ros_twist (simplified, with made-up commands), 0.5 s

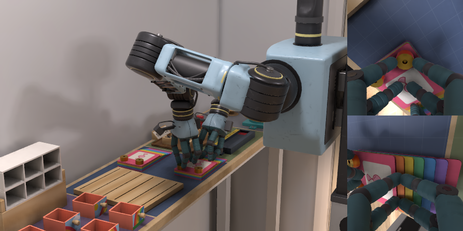R 379 -130 842, 0 54 -84, 1 -84 -54, 0, tips 19 -10 131, 19 1 127, -19 -2 126, -19 -15 130. L 397 -34 860, -5 -7 -100, 80 -60 0, 18, tips 18 17 130, 19 -18 131, -19 -10 128, -19 10 128. Base. Camera -336 1298 1455, 48 -83 -29, -87 -50 -1

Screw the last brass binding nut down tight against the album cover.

right_twist: {linear: {x: 0.000, y: 0.000, z: 0.000}, angular: {x: 0.00, y: 0.00, z: 0.00}}
right_gripper: {position: 0.000}
right_thumb: {thumb_x: 0.000, thumb_y: 0.000, thumb_z: 0.000}
right_index: {index_x: 0.000, index_y: 0.000, index_z: 0.000}
right_middle: {middle_x: 0.000, middle_y: 0.000, middle_z: 0.000}
right_ring: {ring_x: 0.000, ring_y: 0.000, ring_z: 0.000}
left_twist: {linear: {x: -0.006, y: 0.006, z: 0.000}, angular: {x: 0.00, y: 0.00, z: -0.47}}
left_gripper: {position: 0.003}
left_thumb: {thumb_x: 0.000, thumb_y: 0.000, thumb_z: 0.000}
left_index: {index_x: 0.000, index_y: 0.002, index_z: -0.001}
left_middle: {middle_x: 0.000, middle_y: 0.000, middle_z: 0.000}
left_ring: {ring_x: 0.000, ring_y: 0.000, ring_z: 0.000}
cmd_vel: {linear: {x: 0.000, y: 0.000}, angular: {z: 0.000}}
